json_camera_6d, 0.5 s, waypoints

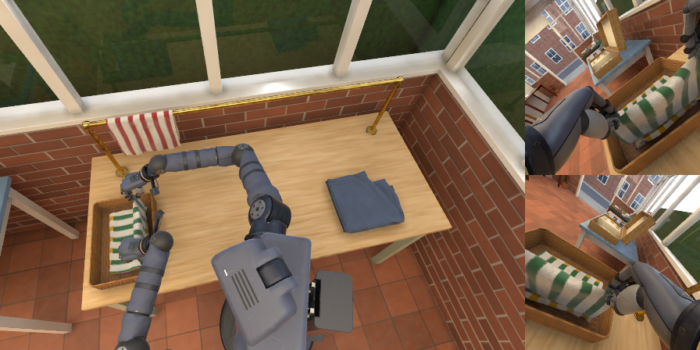R -520 91 1193, -24 59 77, -95 3 -32, 0, tips 16 40 123, 22 53 125, 4 54 124, -12 60 121, -27 51 109. L -475 274 1094, -26 41 87, 96 8 25, 0, tips 15 -40 123, 21 -53 126, 4 -55 124, -13 -56 121, -27 -50 109. Base. Camera 1273, 3 -50 -87
{"right": {"position": [-0.520, 0.091, 1.193], "rotation": [0.211, 0.809, -0.548, -0.948, 0.034, -0.316], "gripper": 0.000, "thumb": [0.016, 0.040, 0.123], "index": [0.022, 0.053, 0.125], "middle": [0.004, 0.054, 0.124], "ring": [-0.012, 0.060, 0.121], "little": [-0.027, 0.051, 0.109]}, "left": {"position": [-0.475, 0.274, 1.094], "rotation": [-0.038, -0.907, 0.419, 0.964, 0.077, 0.254], "gripper": 0.000, "thumb": [0.015, -0.040, 0.123], "index": [0.021, -0.053, 0.126], "middle": [0.004, -0.055, 0.124], "ring": [-0.013, -0.056, 0.121], "little": [-0.027, -0.050, 0.109]}, "base": [0.000, 0.000, 0.000]}

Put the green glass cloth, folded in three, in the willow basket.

{"right": {"position": [-0.619, 0.157, 1.268], "rotation": [0.209, 0.826, -0.523, -0.972, 0.116, -0.204], "gripper": 0.000, "thumb": [0.016, 0.049, 0.120], "index": [0.021, 0.045, 0.122], "middle": [0.004, 0.053, 0.123], "ring": [-0.013, 0.059, 0.121], "little": [-0.027, 0.052, 0.109]}, "left": {"position": [-0.574, 0.339, 1.165], "rotation": [-0.141, -0.887, 0.441, 0.982, -0.068, 0.178], "gripper": 0.000, "thumb": [0.017, -0.052, 0.119], "index": [0.020, -0.043, 0.122], "middle": [0.004, -0.053, 0.124], "ring": [-0.013, -0.056, 0.121], "little": [-0.027, -0.050, 0.109]}, "base": [0.000, 0.000, 0.001]}
